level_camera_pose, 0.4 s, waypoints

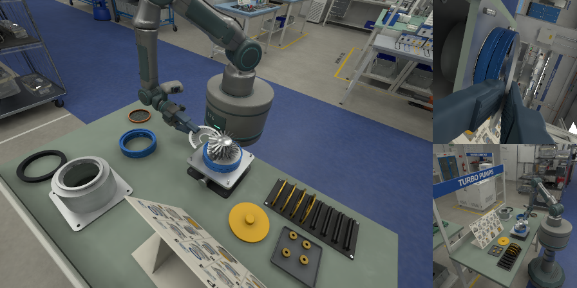R -33 508 600, 80 23 -56, 19 -97 -13, 3. Base. Camera 647, 7 69 72, 100 -10 0
R492627400580523444519403487003 B500500500

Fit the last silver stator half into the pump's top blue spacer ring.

R499630395581513443510401492000
